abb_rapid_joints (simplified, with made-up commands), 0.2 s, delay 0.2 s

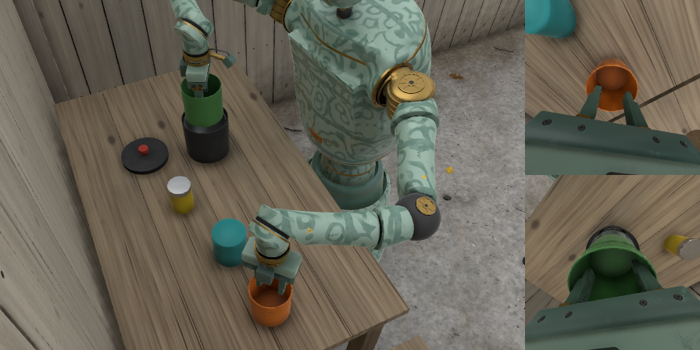R joints 123 41 -97 117 141 -107 145, 437 -150 197, 0 1 -100, 57 82 1, 67. L joints 90 54 -70 84 124 -123 105, 565 373 117, 1 0 -100, -56 83 0, 39. Torso joints 237. Base. Camera 866 805 1090, -35 -54 -76, -84 55 0
T_ROB_R: MoveAbsJ [123.5,40.6,-97.1,117.2,141.4,-107.3,144.7], v10, fine, tool0;
T_ROB_R: g_MoveTo 67.1;
T_ROB_L: MoveAbsJ [90.4,54.4,-69.8,84.1,124.4,-123.3,104.7], v10, fine, tool0;
T_ROB_L: g_MoveTo 39.0;
Set_torso [237.1];
Set_base [0.0,0.0,0.0];

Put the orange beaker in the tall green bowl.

T_ROB_R: MoveAbsJ [118.2,41.0,-98.3,118.9,133.8,-103.7,144.1], v150, fine, tool0;
T_ROB_R: g_MoveTo 69.0;
T_ROB_L: MoveAbsJ [86.5,54.0,-69.2,83.8,119.9,-119.0,101.8], v80, fine, tool0;
